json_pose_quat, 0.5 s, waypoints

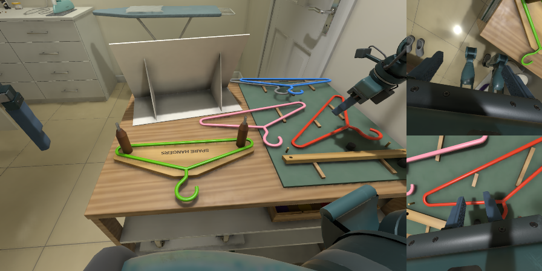R 362 -611 104, 34 5 -94, 17 -99 1, 34. L 380 165 238, 0 0 -100, 0 -100 0, 110. Base. Head -24 43. Camera 105 -34 431, 67 -30 -68, -41 -91 0
{"right": {"position": [0.362, -0.611, 0.104], "rotation": [0.011, -0.981, -0.083, -0.176], "gripper": 0.034}, "left": {"position": [0.380, 0.165, 0.238], "rotation": [0.000, 1.000, 0.001, 0.001], "gripper": 0.110}, "base": [0.000, 0.000, 0.000], "head": [-0.420, 0.752]}

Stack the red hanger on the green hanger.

{"right": {"position": [0.329, -0.685, 0.104], "rotation": [0.033, -0.967, -0.179, -0.180]}, "head": [-0.418, 0.752]}
